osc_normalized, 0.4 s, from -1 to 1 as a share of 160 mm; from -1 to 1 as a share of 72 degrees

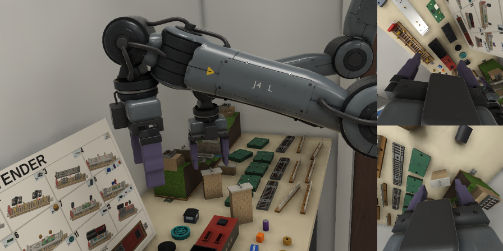R 483 -110 109, 0 0 -100, 89 45 0, 72. L 489 262 265, 0 0 -100, 57 -82 0, 94. Base. Camera 237 782 516, 30 -90 -31, -95 -29 -9

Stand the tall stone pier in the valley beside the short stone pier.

[-0.003, -0.002, -0.108, 0.000, 0.000, 0.000, -0.53, 0.000, 0.000, 0.000, 0.000, 0.000, 0.000, -1.00, 0.000, 0.000, 0.000]
